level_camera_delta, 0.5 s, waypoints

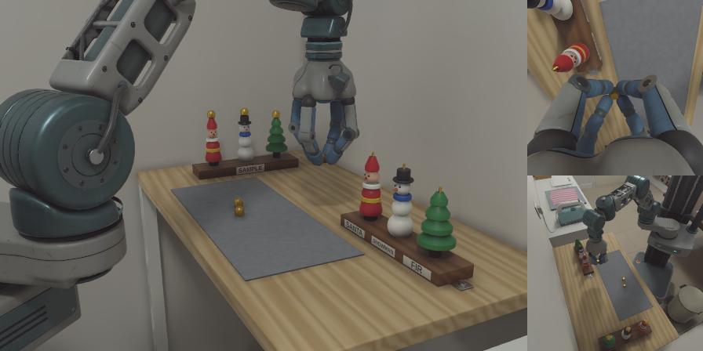R 96 238 886, 0 100 0, -82 0 58, 15, tips 0 -17 157, 16 0 157, 0 17 157, -18 0 157. Camera 370, -1 30 95, 100 2 0

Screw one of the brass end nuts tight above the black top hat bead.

R578456428500460500486t500504498i494500497m500493497r507500497
